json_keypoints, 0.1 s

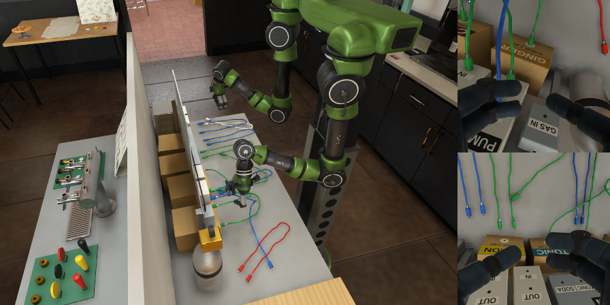R 315 -420 350, 0 18 -98, -20 96 17, 23, tips 0 -21 130, 12 20 130, -12 19 130. L 399 160 290, 28 -16 -95, -16 96 -21, 23, tips 0 21 130, 12 -20 131, -12 -19 130. Base. Camera 591 912 1229, -17 -73 -66, -97 25 -2
{"right": {"points": [315.3, -441.1, 468.5, 319.7, -440.4, 346.6, 311.0, -399.1, 354.1], "thumb": [0.0, -20.6, 129.7], "index": [11.5, 19.6, 130.2], "middle": [-11.5, 19.0, 130.4]}, "left": {"points": [364.6, 178.9, 403.9, 395.0, 180.4, 285.9, 402.0, 139.1, 295.0], "thumb": [0.0, 20.6, 129.8], "index": [11.5, -19.8, 130.6], "middle": [-11.5, -18.9, 130.2]}, "base": [0.0, 0.0, 0.000]}

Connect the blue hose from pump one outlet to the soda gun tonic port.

{"right": {"points": [316.1, -441.2, 468.3, 320.5, -440.5, 346.5, 311.8, -399.3, 353.9], "thumb": [0.0, -21.4, 129.6], "index": [11.5, 19.7, 130.1], "middle": [-11.5, 18.9, 130.5]}, "left": {"points": [333.6, 220.6, 401.0, 374.1, 227.7, 286.3, 393.0, 191.5, 298.7], "thumb": [0.0, 20.2, 130.0], "index": [11.5, -19.6, 130.5], "middle": [-11.5, -18.8, 130.3]}}
